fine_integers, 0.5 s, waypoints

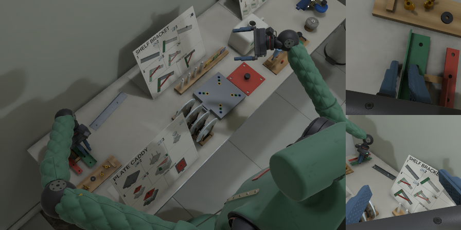R 575 -484 447, 72 63 -29, 69 -64 35, 110. L 798 197 33, -51 0 -86, 0 100 1, 18. Base. Camera 202 462 1649, 24 -38 -89, -72 -69 10
57458,-48376,44709,-20308,-12247,-17376,11000,79795,19731,3278,49,-26096,-73,1827,0,0,0

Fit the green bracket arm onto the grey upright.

57484,-48378,44702,-20308,-12253,-17375,11000,79826,19719,4223,45,-26110,-63,27,1,5,1
